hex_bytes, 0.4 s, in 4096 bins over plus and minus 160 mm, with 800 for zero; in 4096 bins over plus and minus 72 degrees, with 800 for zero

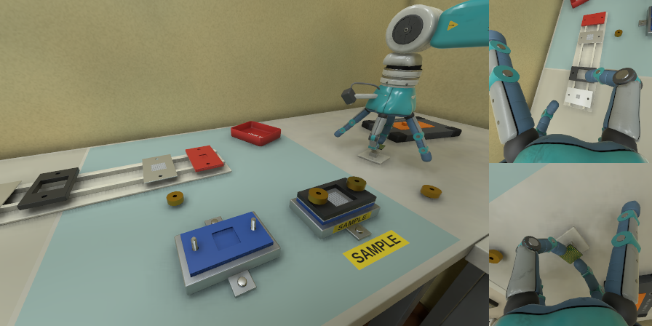R 288 190 423, 0 100 1, 70 -1 71, 21, tips 0 -17 112, 87 0 116, 0 17 111, -86 0 117. L -376 28 222, 44 64 63, 90 -25 -37, 59, tips 0 36 117, 96 0 108, 0 -36 116, -96 0 108. Base. Head -6 29. Camera 219, 0 48 88, 100 0 0

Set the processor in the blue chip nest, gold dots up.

85059B59880B7F96F4F4580080080080080080080080080085480082D800800800800800800892800800800800800800800800800800800800800800800800800
